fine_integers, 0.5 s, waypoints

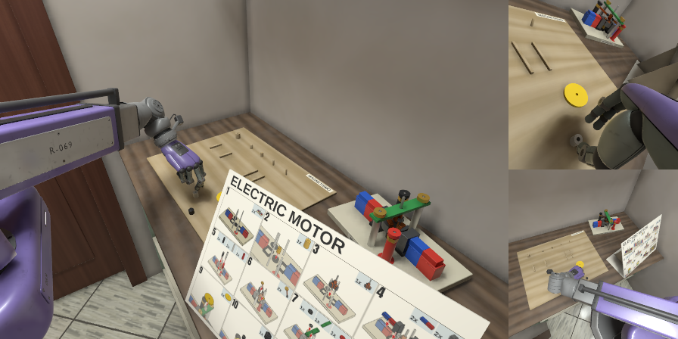R 474 279 62, 0 0 -100, 43 -90 0, 28, tips 15 26 122, 24 69 123, 6 69 123, -8 31 78, -18 32 70. Base. Camera 282 -422 584, 41 72 -57, 86 -51 -3
47419,27851,6163,30613,6934,30,2792,1539,2596,12194,2364,6919,12276,594,6856,12297,-816,3086,7773,-1811,3195,7036,0,0,0

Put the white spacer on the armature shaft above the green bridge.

47474,27800,2731,30620,7076,-92,1843,1539,3096,12194,2364,6519,12276,594,6356,12297,-821,3059,7683,-1759,3209,7019,7,-6,-4
